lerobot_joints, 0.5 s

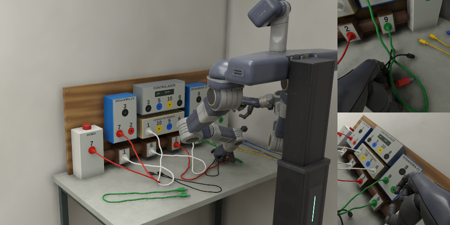R joints 29 20 20 95 66 -93 -71, 494 -323 218, 52 31 -80, 62 51 60, 12, tips 17 28 106, 17 67 108, 6 43 74, -10 40 66, -21 39 59. L joints -17 50 -92 62 7 -57 123, 440 -216 4, 5 -43 -90, -99 -12 0, 13, tips 18 -27 106, 17 -67 108, 6 -44 74, -10 -40 66, -22 -39 59. Torso joints 645. Base. Camera -866 1221 769, 75 -61 -26, -63 -78 1
{"right_j1.pos": 29.1, "right_j2.pos": 20.4, "right_j3.pos": 20.3, "right_j4.pos": 95.0, "right_j5.pos": 66.3, "right_j6.pos": -93.3, "right_j7.pos": -70.6, "right_grip.pos": 13, "right_thumb_x.pos": 16.9, "right_thumb_y.pos": 27.7, "right_thumb_z.pos": 106.2, "right_index_x.pos": 17.4, "right_index_y.pos": 66.7, "right_index_z.pos": 107.6, "right_middle_x.pos": 6.1, "right_middle_y.pos": 43.5, "right_middle_z.pos": 73.9, "right_ring_x.pos": -9.8, "right_ring_y.pos": 40.0, "right_ring_z.pos": 66.0, "right_little_x.pos": -21.2, "right_little_y.pos": 39.2, "right_little_z.pos": 59.2, "left_j1.pos": -16.9, "left_j2.pos": 50.0, "left_j3.pos": -92.0, "left_j4.pos": 61.6, "left_j5.pos": 7.0, "left_j6.pos": -57.2, "left_j7.pos": 123.1, "left_grip.pos": 14, "left_thumb_x.pos": 17.6, "left_thumb_y.pos": -27.2, "left_thumb_z.pos": 106.0, "left_index_x.pos": 17.5, "left_index_y.pos": -66.8, "left_index_z.pos": 107.6, "left_middle_x.pos": 5.9, "left_middle_y.pos": -43.7, "left_middle_z.pos": 74.4, "left_ring_x.pos": -10.1, "left_ring_y.pos": -40.1, "left_ring_z.pos": 66.1, "left_little_x.pos": -21.6, "left_little_y.pos": -39.2, "left_little_z.pos": 59.5, "t1.pos": 644.9, "forward.pos": 0.0, "left.pos": 0.0, "turn_left.pos": 0.0}

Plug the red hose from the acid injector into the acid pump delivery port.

{"right_j1.pos": 29.1, "right_j2.pos": 20.5, "right_j3.pos": 20.3, "right_j4.pos": 95.0, "right_j5.pos": 66.3, "right_j6.pos": -93.4, "right_j7.pos": -70.5, "right_grip.pos": 13, "right_thumb_x.pos": 17.0, "right_thumb_y.pos": 27.7, "right_thumb_z.pos": 106.2, "right_index_x.pos": 17.3, "right_index_y.pos": 66.5, "right_index_z.pos": 107.5, "right_middle_x.pos": 6.1, "right_middle_y.pos": 43.7, "right_middle_z.pos": 73.9, "right_ring_x.pos": -9.9, "right_ring_y.pos": 39.9, "right_ring_z.pos": 65.9, "right_little_x.pos": -21.0, "right_little_y.pos": 39.2, "right_little_z.pos": 59.2, "left_j1.pos": -19.9, "left_j2.pos": 50.5, "left_j3.pos": -91.6, "left_j4.pos": 57.8, "left_j5.pos": 7.8, "left_j6.pos": -55.6, "left_j7.pos": 123.9, "left_grip.pos": 4, "left_thumb_x.pos": 17.6, "left_thumb_y.pos": -32.4, "left_thumb_z.pos": 106.2, "left_index_x.pos": 18.8, "left_index_y.pos": -57.6, "left_index_z.pos": 107.8, "left_middle_x.pos": 5.8, "left_middle_y.pos": -43.6, "left_middle_z.pos": 75.0, "left_ring_x.pos": -10.1, "left_ring_y.pos": -40.1, "left_ring_z.pos": 66.2, "left_little_x.pos": -21.4, "left_little_y.pos": -39.5, "left_little_z.pos": 59.5, "t1.pos": 643.9, "forward.pos": 0.0, "left.pos": -0.1, "turn_left.pos": 0.0}
